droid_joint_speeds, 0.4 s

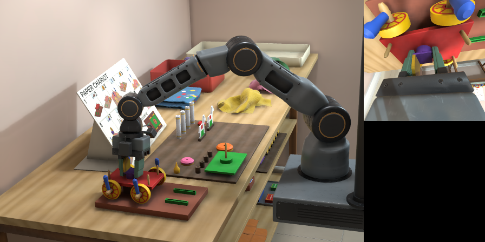R joints -23 43 74 10 59 110, 574 246 87, 1 17 -99, -100 4 0, 35. Torso joints 408. Base. Camera -94 1675 815, 31 -88 -35, -95 -32 -5

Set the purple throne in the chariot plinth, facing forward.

[0.00, 0.00, 0.00, 0.00, 0.00, 0.00, 0.52, 0.000, 0.000, 0.000, 0.000]
